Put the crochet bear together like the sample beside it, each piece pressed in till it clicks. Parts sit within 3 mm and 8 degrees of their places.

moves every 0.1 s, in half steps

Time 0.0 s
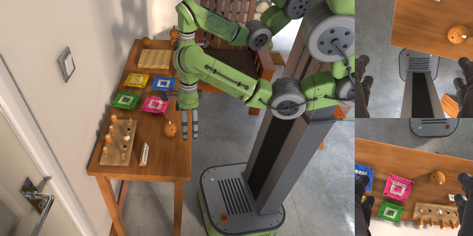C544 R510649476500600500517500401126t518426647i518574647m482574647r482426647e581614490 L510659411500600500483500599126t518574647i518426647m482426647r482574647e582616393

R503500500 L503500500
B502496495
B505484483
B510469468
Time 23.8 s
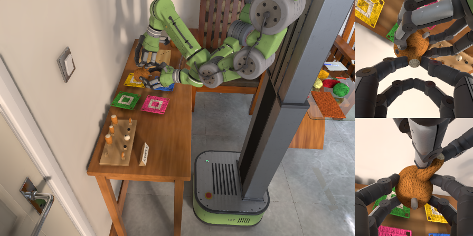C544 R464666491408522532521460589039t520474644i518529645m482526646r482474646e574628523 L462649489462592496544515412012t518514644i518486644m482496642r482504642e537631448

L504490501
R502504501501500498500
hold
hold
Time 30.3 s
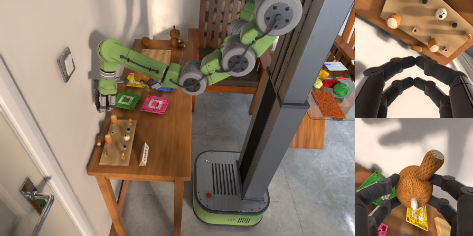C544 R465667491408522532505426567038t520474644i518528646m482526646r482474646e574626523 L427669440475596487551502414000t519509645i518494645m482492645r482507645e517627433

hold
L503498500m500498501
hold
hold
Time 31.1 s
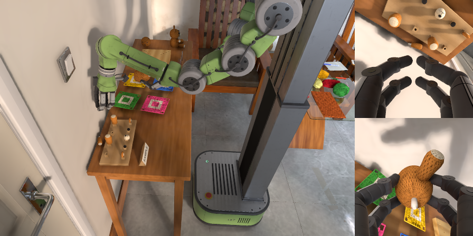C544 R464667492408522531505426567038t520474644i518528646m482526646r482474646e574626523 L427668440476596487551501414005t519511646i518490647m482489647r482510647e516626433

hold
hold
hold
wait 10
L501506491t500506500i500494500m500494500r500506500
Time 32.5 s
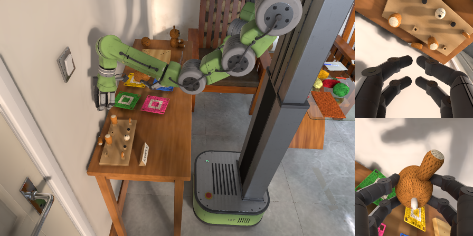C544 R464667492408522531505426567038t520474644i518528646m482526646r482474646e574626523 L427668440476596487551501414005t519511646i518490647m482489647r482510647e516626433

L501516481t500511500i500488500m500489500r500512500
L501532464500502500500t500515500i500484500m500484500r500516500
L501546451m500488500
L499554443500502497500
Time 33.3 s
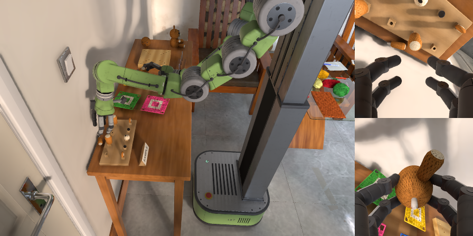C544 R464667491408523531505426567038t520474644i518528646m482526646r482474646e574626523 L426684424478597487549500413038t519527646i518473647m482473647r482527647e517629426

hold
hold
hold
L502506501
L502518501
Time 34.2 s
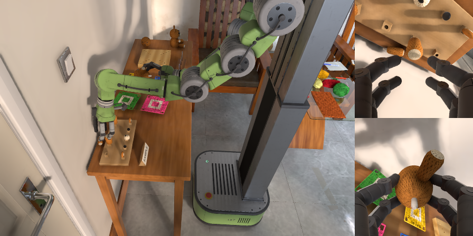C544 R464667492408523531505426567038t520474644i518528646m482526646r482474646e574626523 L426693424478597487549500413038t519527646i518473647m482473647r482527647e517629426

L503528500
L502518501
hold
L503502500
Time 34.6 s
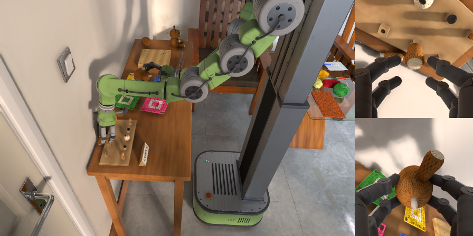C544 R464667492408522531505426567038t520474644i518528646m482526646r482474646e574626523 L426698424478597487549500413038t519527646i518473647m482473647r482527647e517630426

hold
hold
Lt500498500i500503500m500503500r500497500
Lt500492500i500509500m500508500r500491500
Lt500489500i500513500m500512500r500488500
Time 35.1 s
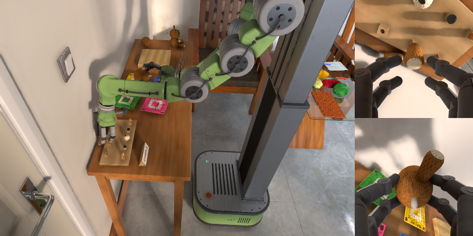C544 R464667492408522531505426567038t520474644i518528646m482526646r482474646e574626523 L426698424478597487549500413033t519524646i518476647m482475647r482524647e517630426

Lt500489500i500512500m500512500r500488500
Lt500492497i500513494m500512495r500488495
Lt500475486i500539476m500533479r500467479
Lt500460472i500555454m500546460r500454459
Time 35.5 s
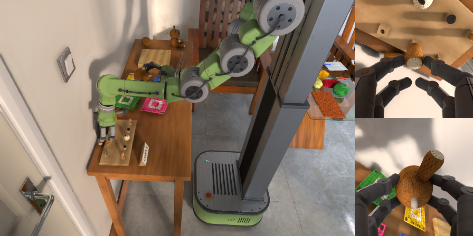C544 R464667492408522531505426567038t520474644i518528646m482526646r482474646e574626523 L426698424478597487549500413023t519520646i518481646m482494641r482506641e517630426

Lt500456468i500555450m500541462r500459461
L502496501t499457470i500555453m500540466r500460466
R503498500502500501500 L502490501t499462477i500552462m500534475r500465475
R503498500503500500500 L502482501t500468483i500547470m500528482r500471482
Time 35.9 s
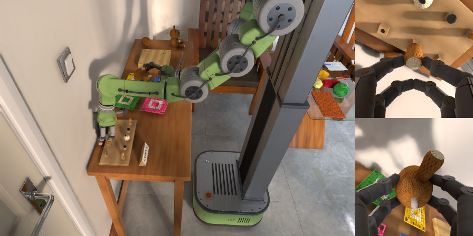C544 R464667492408522532505425566038t520474644i518528646m482526646r482474646e574626523 L426697424478597487549500413021t518518645i518481646m482495640r482504640e517630426

R503498500506498499500 L503466500t501474488i500540478m500522488r500478487
R503496500507498497500 L503452502t500479491i500534483m500516492r500483491
R503498502510498497500 L505434511t500478491m500517491
R503498500512498497500 L510424524500498497500t500473487i500540477m500523486r500477486
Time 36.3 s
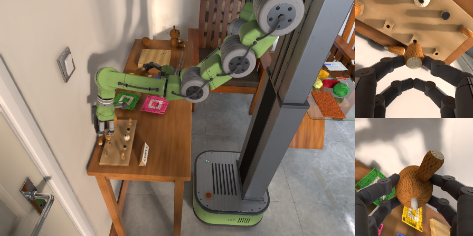C544 R464667491408522532503422563038t520474644i518528646m482526646r482474646e574626523 L426688425477597487549500413022t518519646i518481646m482494641r482505641e517629426

R503498500512498497500 L514422545501498496500t500474488i500537480m500521488r500480488
R503496500512498497500 L520428564500500493500t500470485i500542475m500526483r500474483
R503498502510496497500 L526434578501500491500t500466481i500547468m500531478r500469477
R502498501508498499500 L528436584501500491500t500462477i500551462m500535472r500465472
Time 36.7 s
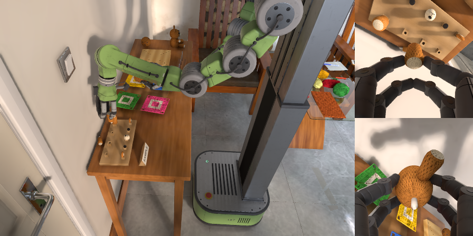C544 R465667491408522532499417556038t520474644i518528646m482526646r482474646e573625523 L430673436481597488550499413022t519519646i518481646m482495641r482505641e516627431

R503498500506498499500 L527438589501500491500t500459473i500555455m500539467r500461466
L527438589501500491500t500456468i500557448m500542460r500458460
L529438587501500491500
L528438584501500491500t500457469m500541461
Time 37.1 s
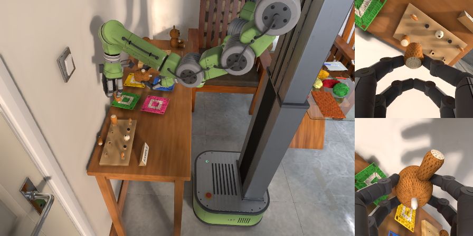C544 R465667491408522531498416554038t520474644i518528646m482526646r482474646e573625523 L436661454486598488549497413021t519517645i518481646m482496641r482504641e514622439

L528438584503500490500t499458470i500558448
L527438586503500490500
L528440584501500491500t500460473i500557451m500540464r500460463
L528438584501500491500t501463477i500554458m500536470r500464469
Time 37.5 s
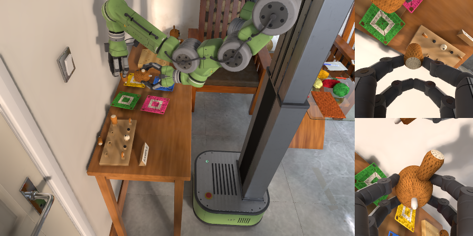C544 R465667491408522531498416554038t520474644i518528646m482526646r482474646e573625523 L441648472493599489549494413021t518517645i518481646m482496641r482504641e512612448

L528440584501500491500t501468482i500549467m500531478r500469477
L527446579501500491500t500473487i500543475m500524485r500476484
L527476559t499479491i500535482m500517491r500483490
L524506539501500496500
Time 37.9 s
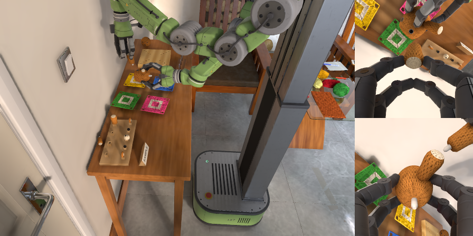C544 R465667492408522531498416554038t520474644i518528646m482526646r482474646e573625523 L447638488498599489549492413022t519518645i518481646m482495642r482505641e510602457

L517522517
R501498498 L509516504
L505510496
hold
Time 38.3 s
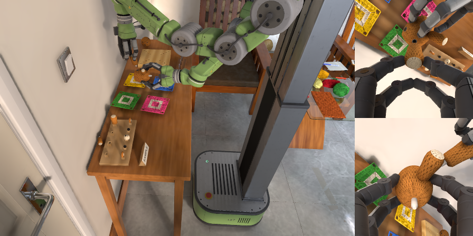C544 R465667492408522531498416554038t520474644i518528646m482526646r482474646e574625523 L449642491499599490549491413022t518519646i518481646m482495642r482505642e511604458

hold
L503498500
hold
hold
hold
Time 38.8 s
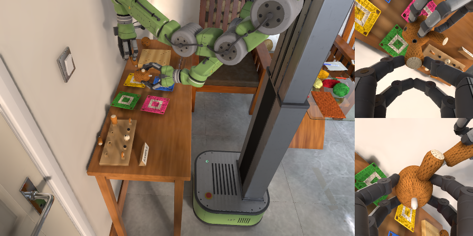C544 R465667492408522531498416554038t520474644i518528646m482526646r482474646e574625523 L449642491499599490549491413022t518519646i518481646m482495642r482505642e511604458

R502498497 L504500495i499534483
R502498494
L504498495
hold
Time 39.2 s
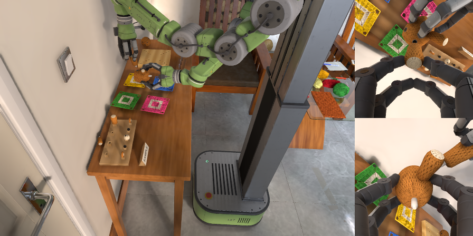C544 R465667491408522531498416554038t520474644i518528646m482526646r482474646e573625522 L449642490499599490549491413022t518519646i518481646m482495642r482505642e511605458

Lt501477490i499534482
Li499534482
L503500500i499534483
L504502498503498500500i499534483
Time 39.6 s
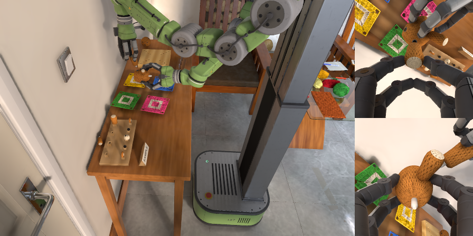C544 R465667491408522531498416554038t520474644i518528646m482526646r482474646e573625522 L449643490499599490549491413022t519519646i518481646m482495642r482505642e511605458

L502506497i499534483
L504514495504498498500i499534483
Re498502499 L505518494504498498500i499534483e500506493
L506522495504498498500i499534483
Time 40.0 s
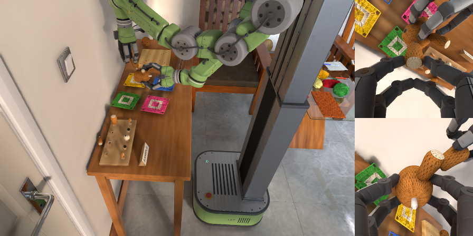C544 R465667491408522531498416554038t520474644i518528646m482526646r482474646e573625522 L449646490501600492550493414022t519519646i518481646m482495642r482505642e511606456

L507522497i499534483
R502498497502500501500 L508524499i499534483
R501494496 L508522499500500500500i499534483
R499488494 L510522500500500497500i499534483
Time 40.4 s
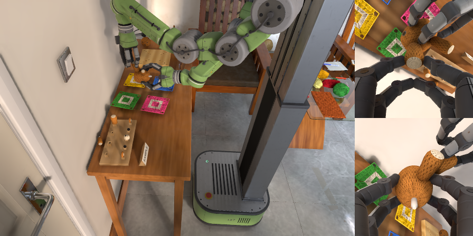C544 R465667491408522532498415553038t520474644i518528646m482526645r482473646e573625522 L450651490502600493550493414022t519519646i518481646m482495642r482505642e513610456

R496480492500498503500 L511522498t499475489i499536481m500519489r500480489
R491472489501498506500 L514526498500500497500t500471485i499542475m500525483r500474483
R491468486500498507500 L517532497t500466481i500547468m500531477r500469477
R491466486 L517532497t500463477i500551462m500535472r500464471
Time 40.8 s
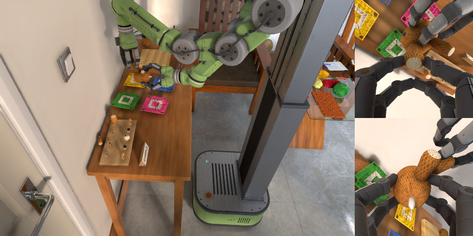C544 R465667491408523532497415553038t520471645i518525646m482523645r482470646e573625522 L450652490502600493550493414021t518518645i518481646m482495641r482505641e512610455

R489466485500496510500 Lt500459473i500555456m500538466r500461465
L517528500t501457469i500557449m500541460r500458459
R491470486 L517526500r500458460
R492472487501496508500 L514518501t501457470
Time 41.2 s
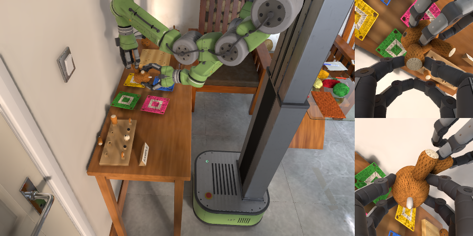C544 R465667491408522532498416554038t520469645i518523645m482521645r482469646e573625522 L450652490503600494550493414021t518519644i518482645m482496641r482504641e512611455

R494478488501496506500 L512508501i500556451m500541461
R496486492502498504500 L507496500
R500496497503498502500 L504488501499500502500
R501502498502498501500 L502484501500500503500
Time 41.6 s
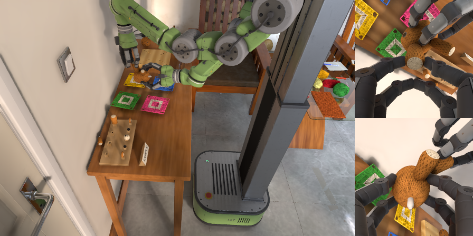C544 R464666491408521532499416554038t520470644i518524645m482522645r482469646e573625522 L450651489503600493550492414021t518519644i518483645m482496641r482504641e512609456

R503506500 L502484501500500503500
hold
R504508501502500497500
hold
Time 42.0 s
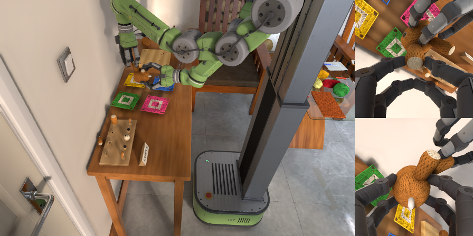C544 R464665491407521532500416554038t520470644i518525645m482522646r482470646e573625522 L450650489502600493550493414021t519519644i518483645m482496641r482504641e512609456

hold
Lt500470486i500540476m500529480r500471479
L502494501t500495499i500508498m500506498r500494498
Lt500501500i500499500m500500501r500500501
Re500502500 Lt500501499m500499500r500501500e498488499
L501490498t500501499i500499499m500499499r500501499
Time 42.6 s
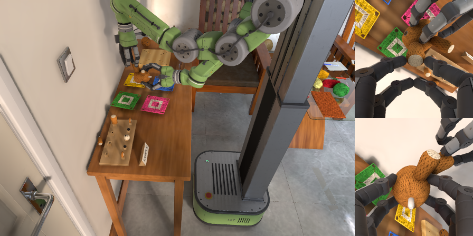C544 R465667491408522532499416554038t520470644i518525645m482522646r482470646e573626522 L450649490501600493550493414024t519521645i518482645m482493643r482507643e512608456

R503496500 L500484497t500502500i500497500m500499499r500501499
R504492505 L492466501t500508501i500491501m500488502r500512502
R503482512 L483450510t500515502i500486501m500477504r500523504
R503468527 L474456523499510502500t500512502i500487501m500477504r500523504
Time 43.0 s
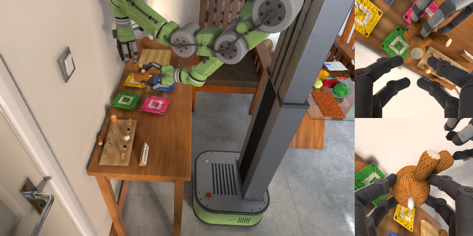C544 R465665492408522532498415553038t520470644i518525645m482522646r482470646e574625523 L447643491502600493550493414040t519530646i518474646m482483644r482517644e510602457

R502456541 L469470532498522503500t500506501m500483502r500517502
R503440554 L478486521495532506500t499500500
R504428562e546482528 L487494501497536508500t500499500i500498500r500504500
R505422565e551494525 L497500488497540508500m500498500
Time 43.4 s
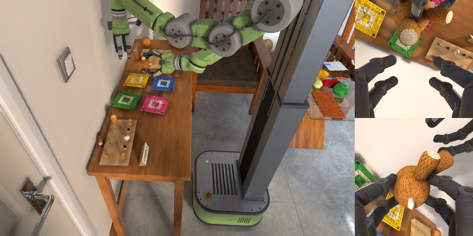C544 R465654503408523531498416554038t520470644i518525645m482522646r482470646e582621529 L442639495497600491532492406053t518535646i518466646m482467646r482533646e507598461

R506420563e552502517 L498500482497540508500
R506422563e549506508 L498502482494540508500r500501500
R504424562 L498502482494538508500
R504432557e535510493 L499502484495538506500e519492487
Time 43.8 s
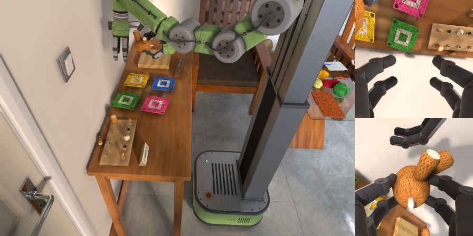C544 R466638517408523531497416553038t520470644i518525645m482522646r482470646e593620531 L441640492489599489504490401053t519535647i518466646m482466646r482534646e510602459

R503444547e525516489 L496502485495538506500e522488484
R502460531e513512489 L497502483495538506500
R502476518e506504492 L497504483495538506500
R503486507e501504496 L497502483495540506500
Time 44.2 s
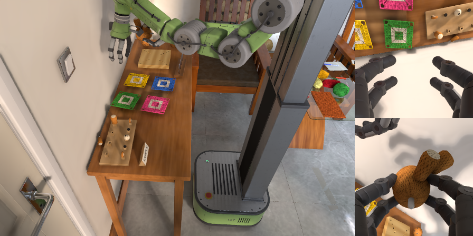C544 R466630524408522531498415553038t520470644i518525645m482522646r482470646e597622530 L440640489482598490477486404053t519535647i518466646m482466646r482534646e514602456

R502494501 L497502483495540506500
L497500483494538508500
L497502483493538507500
L497504483493538507500
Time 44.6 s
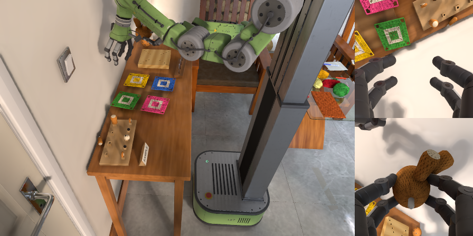C544 R466629525408522532498415553038t520470644i518525645m482522646r482470646e597623529 L438641486474596493452481415053t519535647i518466646m482466646r482534646e517606453

L497502483493538507500
L499502484490538507500
L499502484487536508500
L497502483487536508500
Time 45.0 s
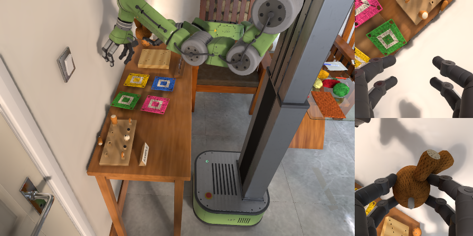C544 R466629525408522532498415553038t520470644i518525645m482522646r482470646e597623529 L437642483468594494432472432053t519535647i518466646m482466646r482534646e520609450

L496502485487536508500
L496502485485536507500
L497504483484536508500
L497504483484536508500
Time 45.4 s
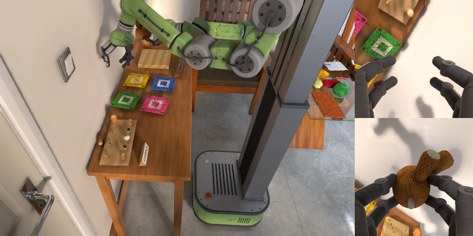C544 R466629525408522532498415553038t520470644i518525645m482522646r482470646e597623529 L436643480461592493419462456053t519535647i518465646m482466646r482534646e523611448

L499502484484534508500
L499502484484534508500
L499502484484536508500
L496500485483536510500
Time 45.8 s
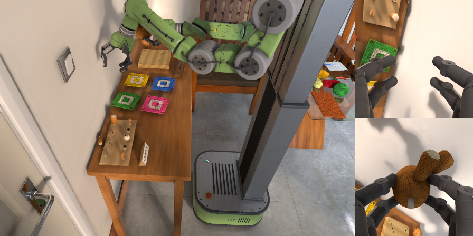C544 R466629525408522532498415553038t520470644i518525645m482522646r482470646e597623529 L435643477454589494413454482053t519535647i518465646m482466646r482534646e526614445

L496502485483534510500
L497504483484534508500
L497504483483534507500
L496502485481534509500
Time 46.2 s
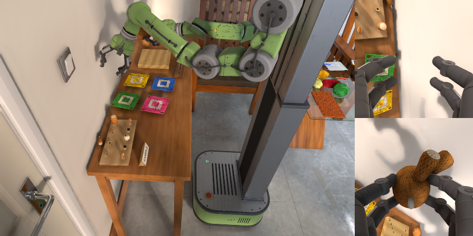C544 R466629525408522532498415553038t520470644i518525645m482522646r482470646e597623529 L433644474448585496415448510053t519535647i518465646m482466646r482534646e530617442

L496502485481534509500
Rt498546476m500447456 L497502483481534509500
L499502484479532509500
L499502484477532508500
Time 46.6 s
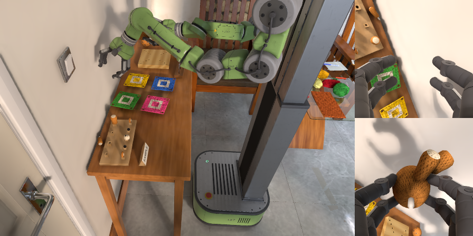C544 R466629525408522532498415553038t520470644i518525645m482522646r482470646e597623529 L432645471442581497424447538053t519535647i518465646m482466646r482534646e533620440

L498502486477532508500
L496502485477530511500
L497504483476528510500
L497502483476528510500
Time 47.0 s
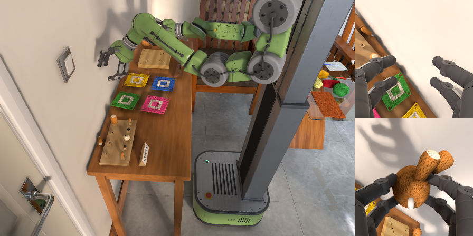C544 R466629525408522532498415553038t520470644i518525645m482522646r482470646e597623529 L431645469436577498439451562053t519535647i518465646m482466646r482534646e536622438

L496502485474528509500
L496502485473528510500
L498504486473528510500
L498504486475528511500
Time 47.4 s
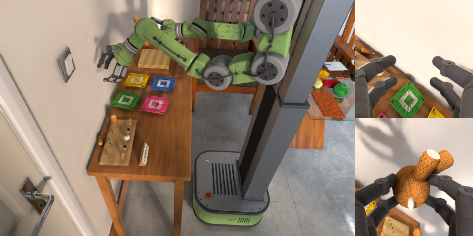C544 R466629525408522532498415553038t520470644i518525645m482522646r482470646e597623529 L429646466430572497457461581053t519535647i518465646m482466646r482534646e540624436

L499504484475528511500
L497502483475528511500
L497502483473528510500
L496502485473528510500
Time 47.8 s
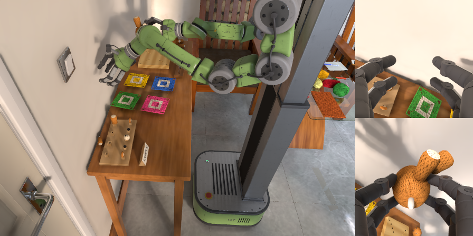C544 R466629525408522532498415553038t520470644i518525645m482522646r482470646e597623529 L428647463425566499477475594053t519535647i518465646m482466646r482534646e543626433

L496504485473528510500
L496508485474528509500
L497514483476526510500
L499526487481522509500
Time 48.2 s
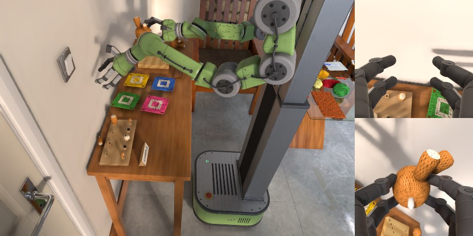C544 R466629525408522532498415553038t520470644i518525645m482522646r482470646e597623529 L427649460421561503498493600053t519535647i518465646m482466646r482534646e546628430

L501540491485516507500
L501538496492508504500
L501528498
hold
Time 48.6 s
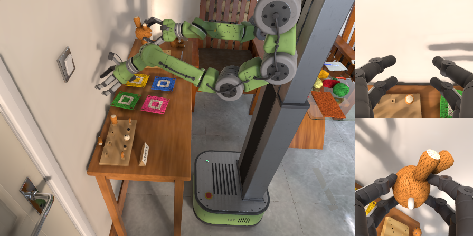C544 R466629525408522532498415553038t520470644i518525645m482522646r482470646e597623529 L426656459419559505506500600053t519535647i518465646m482466646r482534646e549630429

L503502500
hold
hold
B500504500
B500515500
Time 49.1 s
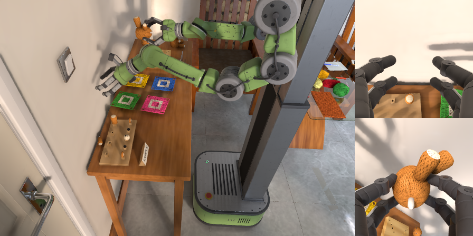C544 R466629524408522532498416554038t520470644i518525645m482522646r482470646e597623529 L426656458419558504505500600053t519535647i518465646m482466646r482534646e549630429

B500530500
B501543500
B501549500
B500548500
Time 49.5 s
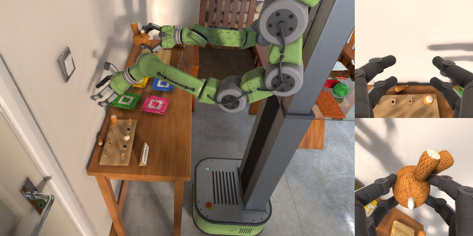C544 R465629506408522532498415553038t520470644i518525645m482522646r482470646e595623514 L425656440419558505505500600053t519535647i518465646m482466646r482534646e548630413

Rm500447455 B500540500
B500526500
hold
hold
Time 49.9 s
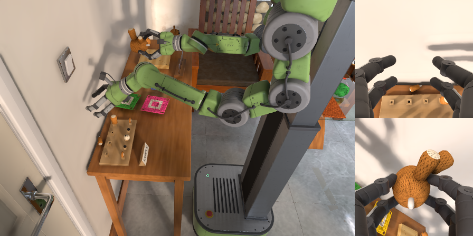C544 R465629495408522532498415553038t520470644i518525645m482522646r482470646e595622501 L425657430419558505506499600053t519535647i518465646m482466646r482534646e547630401

hold
hold
L501500488
hold
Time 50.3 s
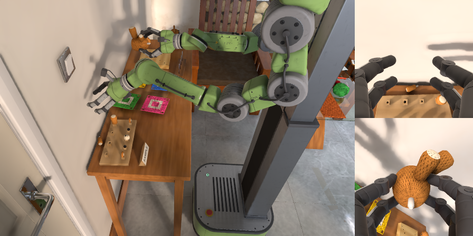C544 R465629499408522532498416554038t520470644i518525645m482522646r482470646e595623502 L425656432419558504505500600053t519535647i518465646m482466646r482534646e547630402

hold
hold
hold
hold
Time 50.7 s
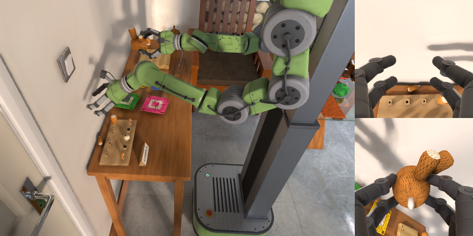C544 R465629497408522532498415553038t520470644i518525645m482522646r482470646e595623502 L425657431419558505505500600053t519535647i518465646m482466646r482534646e547630402

hold
R503502500 L503502500
R502512497e500514500 L502514497e500514500
R502526497e500530500 L502528497e500530500
